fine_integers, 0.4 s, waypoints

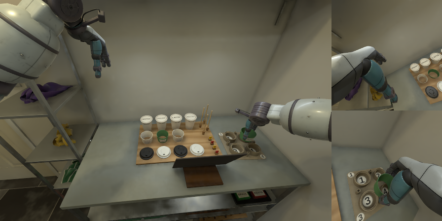R 653 -587 160, -1 0 -100, 60 -80 -1, 75, tips 21 9 153, 33 104 155, 9 106 155. L 743 196 562, 0 0 -100, -100 0 0, 119, tips 22 14 152, 30 -130 154, 6 -130 154. Base. Camera 139 -10 747, 81 -10 -58, -12 -99 0
65345,-58701,16020,-29758,-9913,79,7531,2100,927,15328,3350,10424,15451,895,10573,15458,74251,19622,56212,-22199,22207,38,11900,2154,1362,15192,2991,-12958,15360,582,-13010,15448,0,0,0

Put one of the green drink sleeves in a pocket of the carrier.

62509,-65139,12158,-29799,-9802,89,7419,2132,1029,15333,3325,10317,15451,893,10594,15461,74272,19622,56200,-22199,22206,52,11900,2154,1362,15192,2991,-12958,15360,582,-13010,15448,3,-4,1
